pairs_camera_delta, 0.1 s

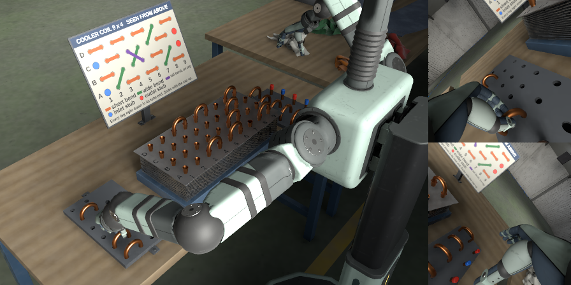R 275 -337 1569, 0 78 63, -76 -41 51, 81, tips 13 -10 103, 18 89 104, 3 90 105, -11 90 102. L -263 239 1189, 13 68 72, 74 41 -53, 7, tips 12 -16 106, 16 -35 98, 4 -35 95, -8 -27 57. Base. Camera 1838, 0 -78 -63

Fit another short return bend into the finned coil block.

R: position x=+0 y=+0 z=+0 | L: position x=+0 y=+0 z=+0 grip=-7 thumb thumb_x=+0 thumb_y=-9 thumb_z=-1 index index_x=+0 index_y=+4 index_z=-2 middle middle_x=+0 middle_y=+3 middle_z=-3 ring ring_x=+0 ring_y=+0 ring_z=+0 | base forward=+0 left=+0 turn_left=+0.0
